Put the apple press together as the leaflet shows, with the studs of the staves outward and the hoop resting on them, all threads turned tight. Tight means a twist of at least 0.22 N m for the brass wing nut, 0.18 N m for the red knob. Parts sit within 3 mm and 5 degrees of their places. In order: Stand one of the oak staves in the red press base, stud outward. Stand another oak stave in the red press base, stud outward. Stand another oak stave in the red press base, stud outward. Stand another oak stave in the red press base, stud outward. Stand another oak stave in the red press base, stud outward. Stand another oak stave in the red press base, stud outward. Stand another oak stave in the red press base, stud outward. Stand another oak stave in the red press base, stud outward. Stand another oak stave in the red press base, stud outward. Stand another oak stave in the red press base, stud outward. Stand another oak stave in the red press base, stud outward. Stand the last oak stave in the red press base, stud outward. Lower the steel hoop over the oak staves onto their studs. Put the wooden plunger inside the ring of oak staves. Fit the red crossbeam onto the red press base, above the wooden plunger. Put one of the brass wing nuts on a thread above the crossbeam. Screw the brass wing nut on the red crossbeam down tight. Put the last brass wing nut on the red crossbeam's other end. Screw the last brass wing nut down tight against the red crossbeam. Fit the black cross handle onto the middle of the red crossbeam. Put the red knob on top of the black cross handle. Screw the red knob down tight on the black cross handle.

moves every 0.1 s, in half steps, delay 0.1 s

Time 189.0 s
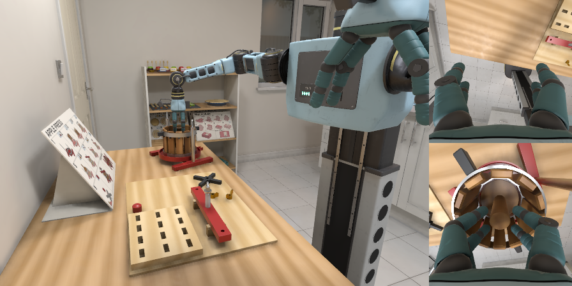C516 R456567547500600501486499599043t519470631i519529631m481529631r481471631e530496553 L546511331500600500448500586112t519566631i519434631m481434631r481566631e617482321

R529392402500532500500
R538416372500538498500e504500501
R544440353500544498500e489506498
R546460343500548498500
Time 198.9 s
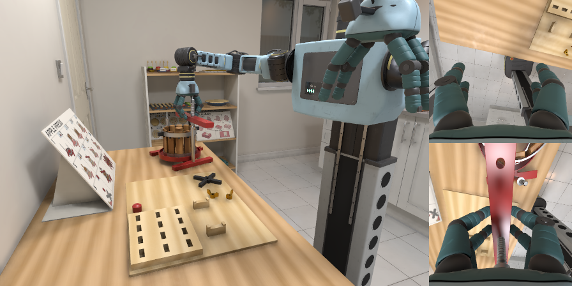C516 R470546509501600498586500551025t519480630i519521631m481521631r481480630e524497564 L556511349500600500448500586112t519566631i519434631m481434631r481566631e627481339

R438454656500488500500e516500510
R438464656500490500500
R439476653500490500500
R447502640500492500500
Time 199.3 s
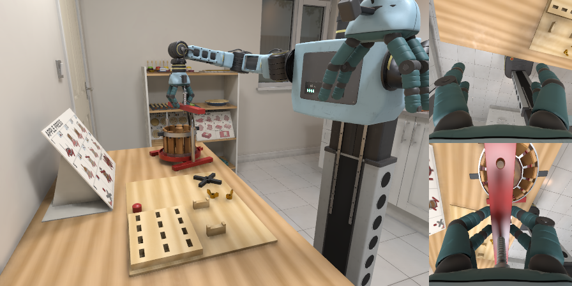C516 R459539533501600497583500556025t519480630i519521631m481521631r481480630e528497566 L556511349500600500448500586112t519566631i519434631m481434631r481566631e627481339

R456528616500494500500
R472548579
R487550543
R499536516
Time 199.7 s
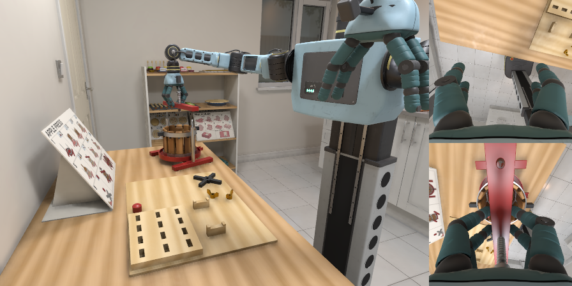C516 R451542553502600497580500559025t519480630i519521631m481521631r481480630e526497565 L555511349500600500448500586112t519566631i519434631m481434631r481566631e627481339

hold
hold
hold
hold
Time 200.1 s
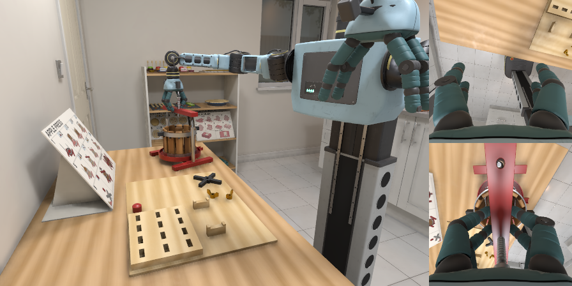C516 R451548555502600498580500560025t519480630i519521631m481521631r481480630e526497565 L556511349500600500448500586112t519566631i519434631m481434631r481566631e627481339

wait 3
R506494497
hold
R506494497
hold
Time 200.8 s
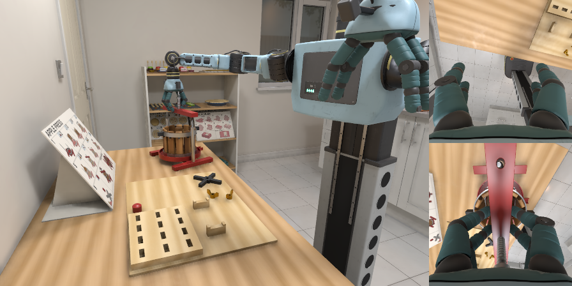C516 R451548555501600498580500560025t519480630i519521631m481521631r481480630e526497565 L556511349500600500448500586112t519566631i519434631m481434631r481566631e627481339

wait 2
R502496498
R500500498500500500500
R500504498
R500506500502498500500
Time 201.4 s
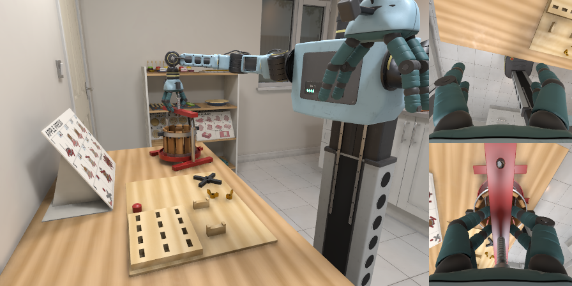C516 R450548555501600498580500560025t519480630i519521631m481521631r481480630e526497565 L556511349500600500448500586112t519566631i519434631m481434631r481566631e627481339

R502506500
R502504500
R504504497
R504504497
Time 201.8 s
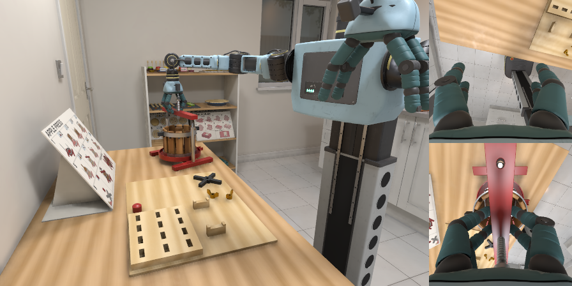C516 R450550555501600499580499560025t519480630i519521631m481521631r481480630e526497565 L556511349500600500448500586112t519566631i519434631m481434631r481566631e627481339

R504506497
R504504499
R504502499
Rt500527488i500458473m500458473
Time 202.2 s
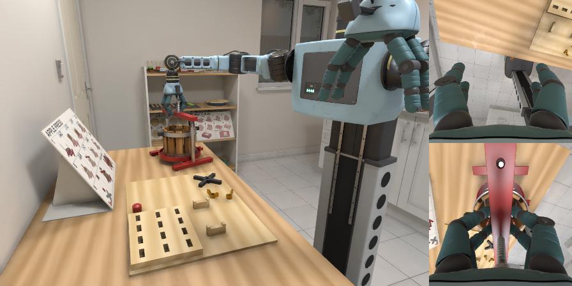C516 R450552555501600499580499560025t519480630i519521631m481521631r481480630e526497565 L556511349500600500448500586112t519566631i519434631m481434631r481566631e627481339

hold
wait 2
R504498499
R504504499
R504508499
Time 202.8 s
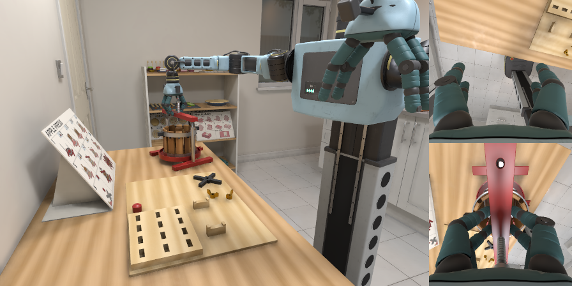C516 R450552555501600499580499560025t519480630i519521630m481521631r481480630e526497565 L556511349500600500448500586112t519566631i519434631m481434631r481566631e627481339

R504508499
R504508497
R504508497
R504508497
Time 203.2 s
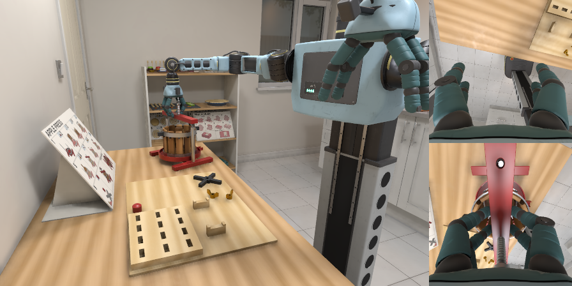C516 R450554555501600499580499560025t519480630i519521630m481521631r481480630e526498565 L556511349500600500448500586112t519566631i519434631m481434631r481566631e627481339

R504508499
R504510499
R504510499
R504510499
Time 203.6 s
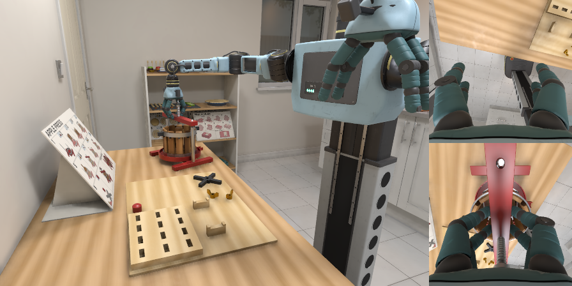C516 R450557555501600499580499560025t519480630i519521630m481521631r481480630e526498565 L556511349500600500448500586112t519566631i519434631m481434631r481566631e627481339

R504508499
R504504499
hold
hold
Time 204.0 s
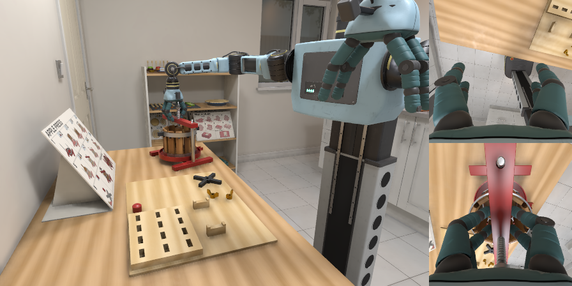C516 R450559555501600499580499560025t519480630i519521630m481521631r481480630e526498565 L556511349500600500448500586112t519566631i519434631m481434631r481566631e627481339

hold
R504498497500502502500t500514495i500476490m500476490r500523491
Rt500500501i500501500m500500501r500499500
Rt500498500i500502500m500502500r500498500
Rt500496500i500504500m500504500r500496500
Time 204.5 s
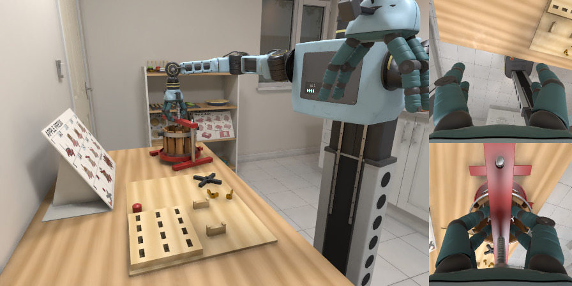C516 R450559555501600499580500560028t519478631i519522631m481522631r481478631e526498565 L556511349500600500448500586112t519566631i519434631m481434631r481566631e627481339

Rt500491499i500509500m500509499r500491500
R502492500t500490500i500510500m500510500r500490500
R502466500t500493500i500507500m500507500r500493500
R504430499500496500500t500506500i500493500m500493500r500507500
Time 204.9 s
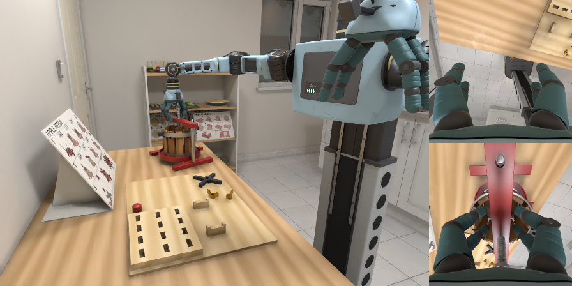C516 R450559555501600499580500560046t519469630i519531631m481531631r481470631e526498565 L556511349500600500448500586112t519566631i519434631m481434631r481566631e627481339

R511388490500484500500t500511500i500488500m500488500r500511500
R518360475500468500500t500511500m500488500r500512500
R538358445500454500500t500511500i500489500m500489500r500510500
R558374416500446500500t500506499i500489497m500489497r500511497
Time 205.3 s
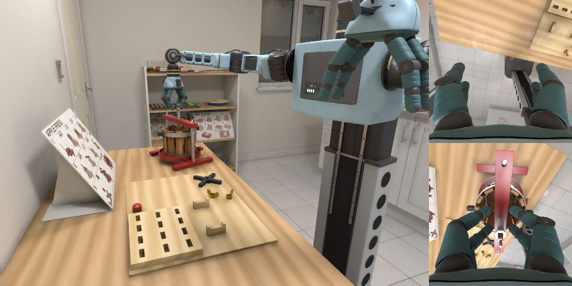C516 R451542552500600499574500567026t519479631i519521631m481521631r481479631e526497565 L556511349500600500448500586112t519566631i519434631m481434631r481566631e627481339

R576412389502438500500t500503500i500497500m500496500r500503500e509498507
R589452369502434500500t500506498i500489496m500489496r500511496e509504507
R595492357502428498500t500516493i500477488m500476488r500524488
R598520353500424498500t500503500i500495499m500495499r500505499
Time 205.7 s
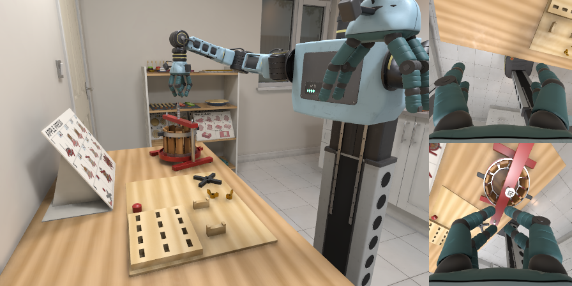C516 R462529535499600501549500587009t519486629i519512629m481511629r481489629e528496566 L556511349500600500448500586112t519566631i519434631m481434631r481566631e627481339

R597542355499422496500t500509497i500487494m500486494r500513494
R597556357497420496500t500493503i500511505m500509504r500491504
R595568359497420496500t500494503i500510505
R593576362498418498500
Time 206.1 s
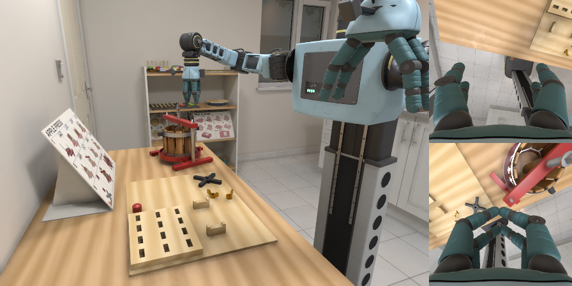C516 R476535513499600502509499600001t519490629i519507627m481508629r481492628e529496566 L556511349500600500448500586112t519566631i519434631m481434631r481566631e627481339

R592584364498418498500r500495502
R590588366498418498500
R588592369498420498500
R587596369498422498500i500501500
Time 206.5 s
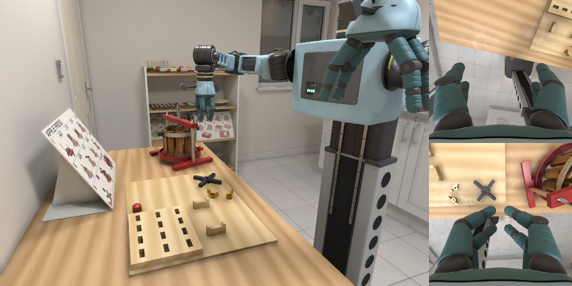C516 R490548492499600502466498594013t519485631i519514631m481515631r481485631e521498562 L556511349500600500448500586112t519566631i519434631m481434631r481566631e627481339

R587600371496424499500
R585604375496428499500e419560399
R584608377496432499500e426564392
R581612384498438498500
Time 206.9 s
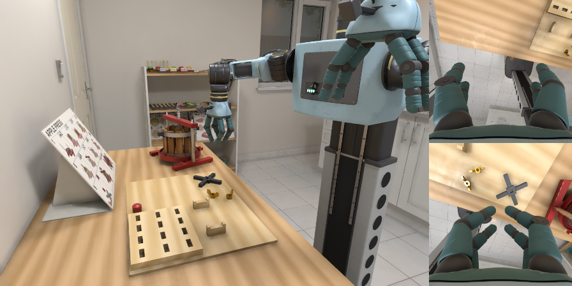C516 R502564472499600501432499573014t519485631i519515631m481515631r481485631e508506549 L556511349500600500448500586112t519566631i519434631m481434631r481566631e627481339

R571614398498448498500
R560610418498458500500
R540580447496472501500
R524546474
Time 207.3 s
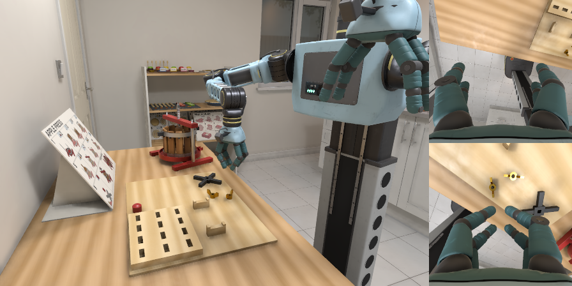C516 R512581456500600502414499552014t519485631i519515631m481515631r481485631e499517532 L556511349500600500448500586112t519566631i519434631m481434631r481566631e627481339

hold
hold
hold
hold
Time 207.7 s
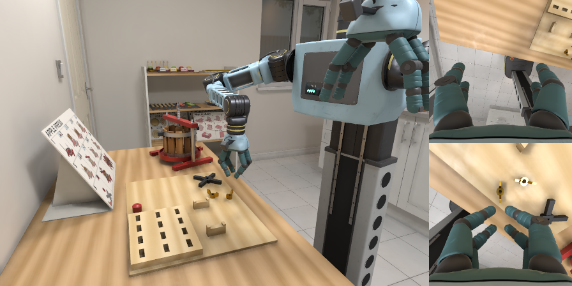C516 R514585454500600500412500548014t519485631i519515631m481515631r481485631e499520528 L556511349500600500448500586112t519566631i519434631m481434631r481566631e627481339

hold
hold
R500500502
R499502504
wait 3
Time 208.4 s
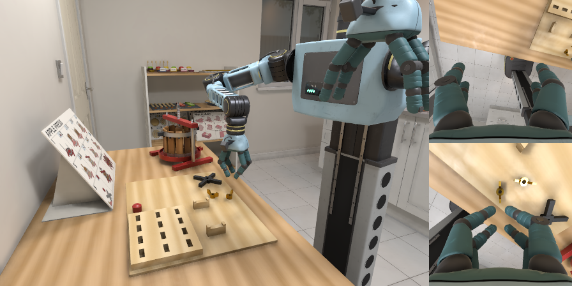C516 R514585454500600500412500548014t519485631i519515631m481515631r481485631e499520528 L556511349500600500448500586112t519566631i519434631m481434631r481566631e627481339

hold
R502526500500502500500
R504554499
R504570501
R502570502500502500500
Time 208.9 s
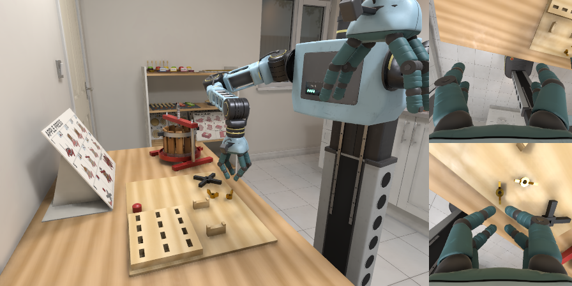C516 R514589454500600500412500548014t519485631i519515631m481515631r481485631e499522528 L556511349500600500448500586112t519566631i519434631m481434631r481566631e627481339

R501558504
R502544502t500505500i500495500m500496500r500505500
R502526502
Rt500506500i500495500m500496500r500505500
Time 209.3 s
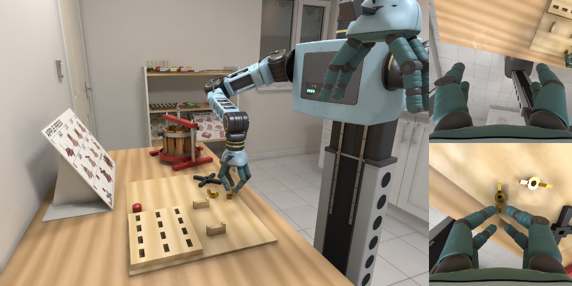C516 R514598454500600501413500549014t519485631i519515631m481515631r481485631e500526527 L556511349500600500448500586112t519566631i519434631m481434631r481566631e627481339

Rt500506500i500495500m500496500r500505500
Rt500506500i500495500m500496500r500505500
Rt500501500i500499500m500496500r500505500
Rm500496500r500504500
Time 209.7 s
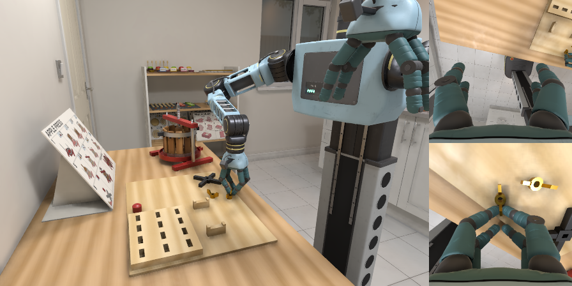C516 R514600454500600500413500549002t519492632i519510632m481509631r481492631e500526527 L556511349500600500448500586112t519566631i519434631m481434631r481566631e627481339

R500500502t500503498i500496498m500499499r500501499
Rt500507497i500491496m500495497r500506497
Rt500510496i500487494m500490495r500511494
Rt500511495i500485493m500488494r500513493
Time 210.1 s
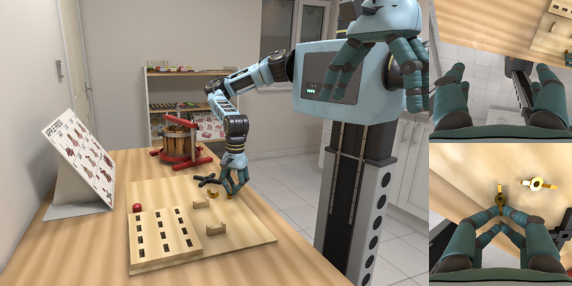C516 R514600454500600500413500549001t519493631i519509631m481508631r481494631e500526527 L556511349500600500448500586112t519566631i519434631m481434631r481566631e627481339

Rt500510496r500512494
hold
R506498499
R512498496
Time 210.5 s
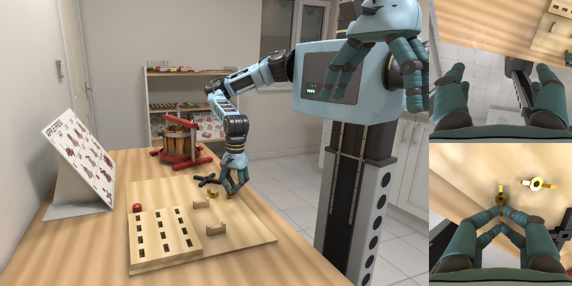C516 R514600454500600500413500549000t519494631i519509631m481507630r481495630e500526527 L556511349500600500448500586112t519566631i519434631m481434631r481566631e627481339

R517498495
R517498493
R514500496
hold
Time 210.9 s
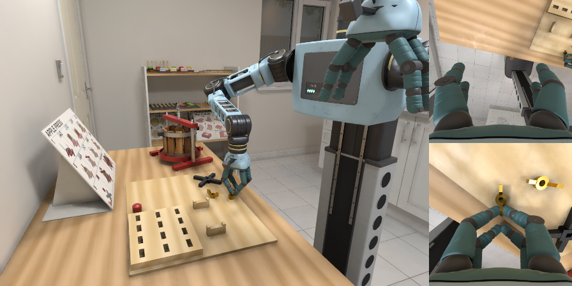C516 R516600453500600500413500549000t519494631i519509631m481507630r481495630e500527526 L556511349500600500448500586112t519566631i519434631m481434631r481566631e627481339

hold
hold
Rt500507497i500488495m500492496r500508496
Rt500502499i500496499m500497499r500503499
Rt500499500i500501500m500501500r500499500
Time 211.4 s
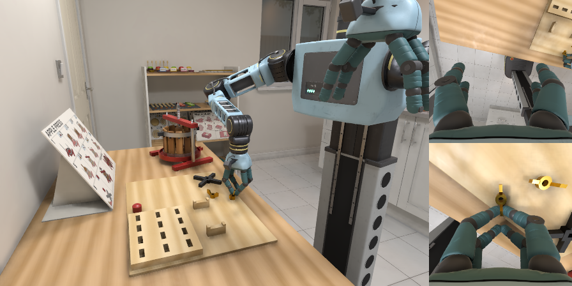C516 R517600453500600500413500549000t519494631i519509631m481507630r481495630e500527525 L556511349500600500448500586112t519566631i519434631m481434631r481566631e627481339

R500498502t500497500i500503500m500503500r500497500
Rt500495500i500505500m500505500r500495500
Rt500491499i500507499m500505500r500492500
Rt500494500i500504500m500505501
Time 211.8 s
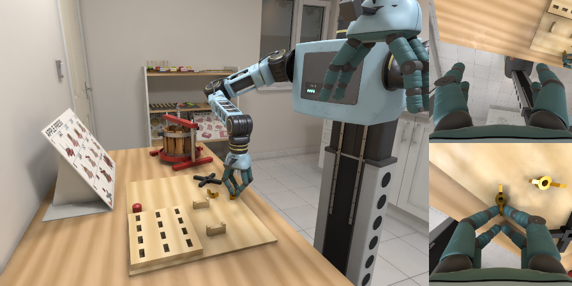C516 R517600453500600500413500549004t519491631i519512632m481509630r481493631e500527525 L556511349500600500448500586112t519566631i519434631m481434631r481566631e627481339

Ri500501500
Ri500499500
hold
R502494500m500501500
R502472500
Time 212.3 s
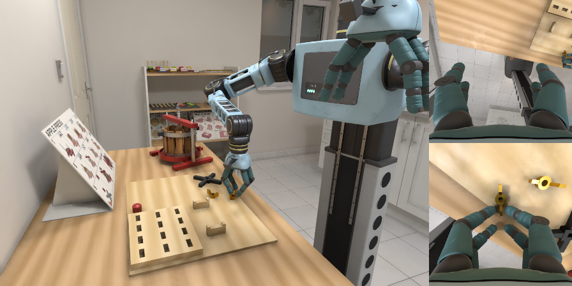C516 R517600453500600500413500549015t519485631i519515631m481514631r481486631e500527525 L556511349500600500448500586112t519566631i519434631m481434631r481566631e627481339

R500442498t500497500i500503500m500504500r500496501
R494408487
R485390472r500497500
R480424461
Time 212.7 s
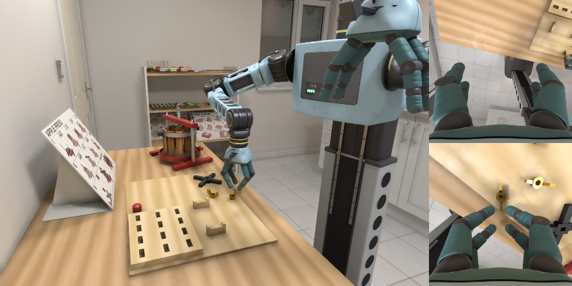C516 R516593452500600500413500549018t519483631i519517631m481517631r481484631e499525525 L556511349500600500448500586112t519566631i519434631m481434631r481566631e627481339

R477470457
R483502466
hold
hold
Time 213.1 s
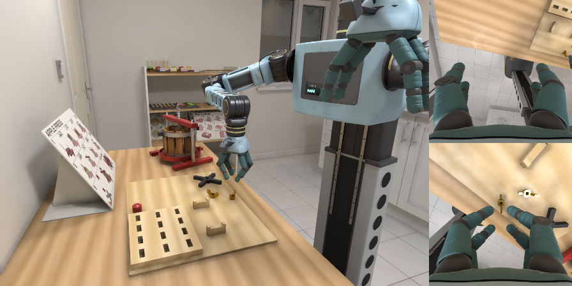C516 R513585446500600500413500549021t519482631i519518631m481518631r481482631e497523520 L556511349500600500448500586112t519566631i519434631m481434631r481566631e627481339

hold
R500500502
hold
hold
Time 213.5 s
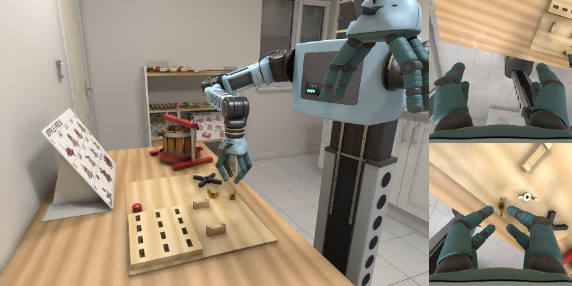C516 R513585445500600500413500549021t519482631i519518631m481518631r481482631e497523519 L556511349500600500448500586112t519566631i519434631m481434631r481566631e627481339

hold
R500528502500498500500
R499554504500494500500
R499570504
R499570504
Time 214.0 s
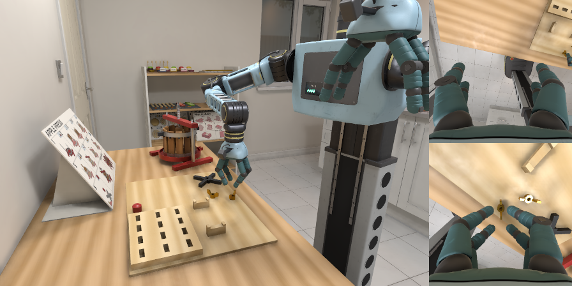C516 R512590445500600501412500548021t519482631i519518631m481518631r481482631e497524519 L556511349500600500448500586112t519566631i519434631m481434631r481566631e627481339

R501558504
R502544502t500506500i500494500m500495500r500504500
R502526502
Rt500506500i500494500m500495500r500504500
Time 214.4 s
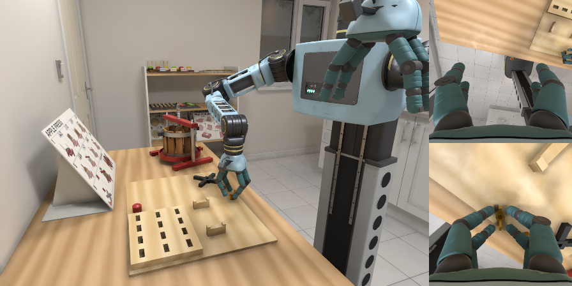C516 R512599445500600501412500547016t519484631i519516631m481516631r481484631e499528518 L556511349500600500448500586112t519566631i519434631m481434631r481566631e627481339

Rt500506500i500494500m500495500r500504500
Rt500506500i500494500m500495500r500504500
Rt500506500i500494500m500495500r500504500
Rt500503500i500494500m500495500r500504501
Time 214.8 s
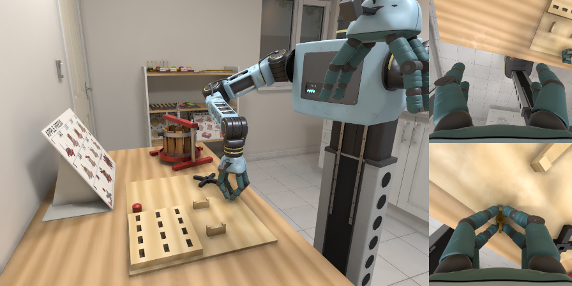C516 R512600445500600500412500547003t519491632i519510632m481511631r481488631e499528518 L556511349500600500448500586112t519566631i519434631m481434631r481566631e627481339

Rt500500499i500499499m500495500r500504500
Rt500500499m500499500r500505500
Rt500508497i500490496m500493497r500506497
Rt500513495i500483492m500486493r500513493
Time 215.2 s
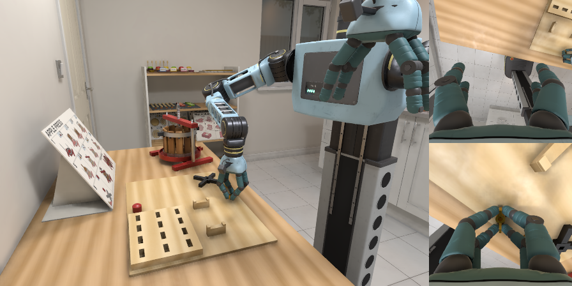C516 R512600445500600500412500547002t519491632i519509632m481509632r481491632e499528518 L556511349500600500448500586112t519566631i519434631m481434631r481566631e627481339

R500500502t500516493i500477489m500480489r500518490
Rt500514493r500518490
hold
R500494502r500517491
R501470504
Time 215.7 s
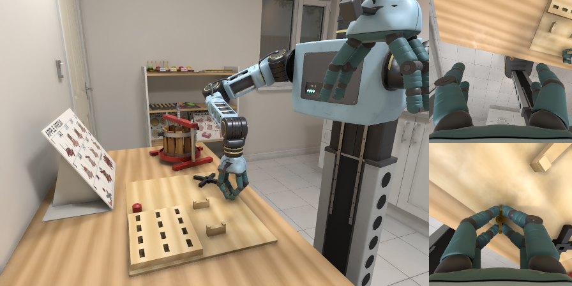C516 R512600445500600500412500547000t519493631i519508632m481507631r481492631e499528518 L556511349500600500448500586112t519566631i519434631m481434631r481566631e627481339

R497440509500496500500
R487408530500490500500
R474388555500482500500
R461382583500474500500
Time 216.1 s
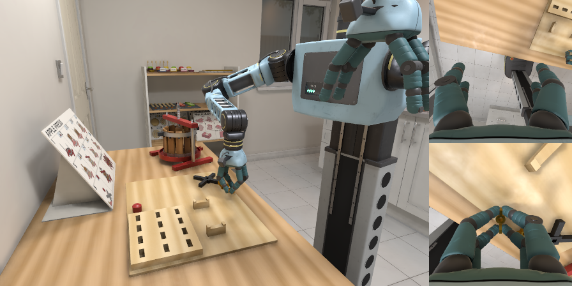C516 R511593446500600500411500545000t519493631i519508632m481507631r481492631e498525521 L556511349500600500448500586112t519566631i519434631m481434631r481566631e627481339

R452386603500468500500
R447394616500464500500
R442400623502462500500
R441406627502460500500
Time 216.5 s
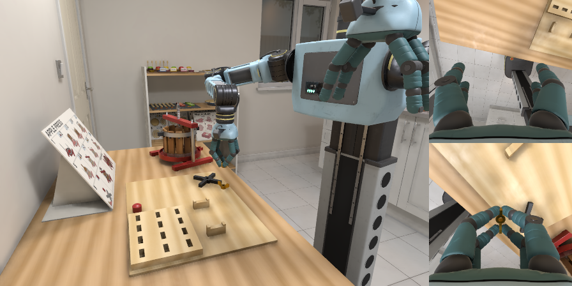C516 R504575460499600499405500531000t519493631i519508632m481507631r481492631e501514537 L556511349500600500448500586112t519566631i519434631m481434631r481566631e627481339

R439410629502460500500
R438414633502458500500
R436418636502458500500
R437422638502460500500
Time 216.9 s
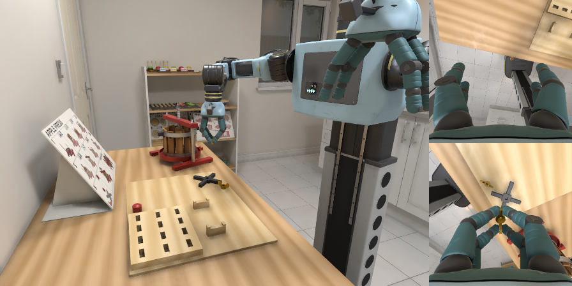C516 R495561480499600499400500510000t519493631i519508632m481507631r481492631e513503555 L556511349500600500448500586112t519566631i519434631m481434631r481566631e627481339

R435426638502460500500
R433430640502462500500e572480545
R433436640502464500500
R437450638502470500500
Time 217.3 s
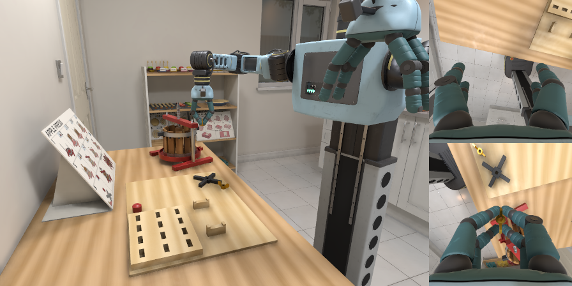C516 R484549501500600499401500488000t519493631i519508632m481507631r481492631e527497565 L556511349500600500448500586112t519566631i519434631m481434631r481566631e627481339

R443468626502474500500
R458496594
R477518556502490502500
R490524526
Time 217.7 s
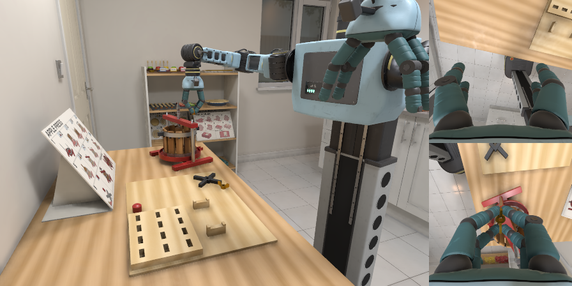C516 R475543521500600499404500474000t519493631i519508632m481507631r481492631e534496569 L556511349500600500448500586112t519566631i519434631m481434631r481566631e627481339

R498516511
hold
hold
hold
